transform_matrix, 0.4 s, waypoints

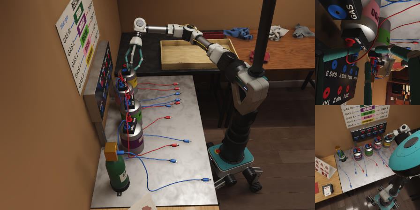R 614 -461 276, 42 62 -66, -67 70 24, 35, tips 0 -24 199, 20 13 200, -20 13 199. Base. Camera 848 791 1181, -22 -68 -70, -94 33 -2
matrix: -0.614 -0.668 0.419 0.614 -0.339 0.704 0.624 -0.461 -0.712 0.242 -0.659 0.276; gripper: 0.035; thumb: 0.000 -0.024 0.199; index: 0.020 0.013 0.200; middle: -0.020 0.013 0.199
base: 0.000 0.000 0.000

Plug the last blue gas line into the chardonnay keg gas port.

matrix: -0.911 -0.402 0.094 0.491 -0.304 0.807 0.506 -0.445 -0.279 0.433 -0.857 0.247; gripper: 0.037; thumb: 0.000 -0.025 0.199; index: 0.021 0.012 0.200; middle: -0.021 0.013 0.199
